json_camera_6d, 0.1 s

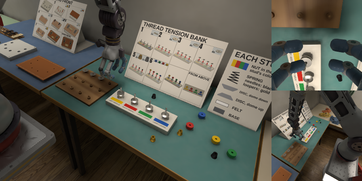R -100 -72 844, -6 79 61, 54 -49 69, 39, tips 18 -27 131, 18 28 131, -18 27 131, -18 -27 131. Base. Camera 575, 6 -78 -62
{"arm": {"position": [-0.100, -0.072, 0.844], "rotation": [-0.842, -0.370, 0.392, 0.536, -0.492, 0.686], "gripper": 0.039, "thumb": [0.018, -0.027, 0.131], "index": [0.018, 0.028, 0.131], "middle": [-0.018, 0.027, 0.131], "ring": [-0.018, -0.027, 0.131]}, "base": [0.000, 0.000, 0.000]}

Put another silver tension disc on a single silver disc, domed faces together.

{"arm": {"position": [-0.128, -0.092, 0.877], "rotation": [-0.842, -0.373, 0.390, 0.536, -0.492, 0.686], "gripper": 0.039, "thumb": [0.018, -0.027, 0.131], "index": [0.018, 0.027, 0.131], "middle": [-0.018, 0.027, 0.131], "ring": [-0.018, -0.027, 0.131]}, "base": [0.000, 0.000, 0.000]}
